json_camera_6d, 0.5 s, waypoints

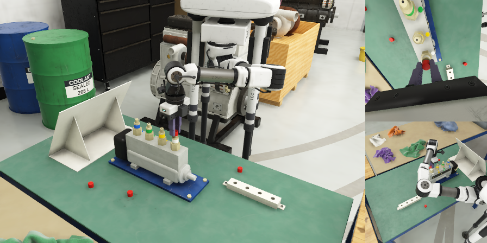R -28 34 1126, -1 87 49, 63 -38 68, 19. Base. Camera 809, 1 -87 -48
{"arm": {"position": [-0.028, 0.034, 1.126], "rotation": [-0.778, -0.319, 0.541, 0.628, -0.377, 0.681], "gripper": 0.019}, "base": [0.000, 0.000, 0.000]}

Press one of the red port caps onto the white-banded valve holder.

{"arm": {"position": [-0.028, 0.045, 1.132], "rotation": [-0.778, -0.319, 0.540, 0.628, -0.377, 0.681], "gripper": 0.000}, "base": [0.000, 0.000, 0.000]}
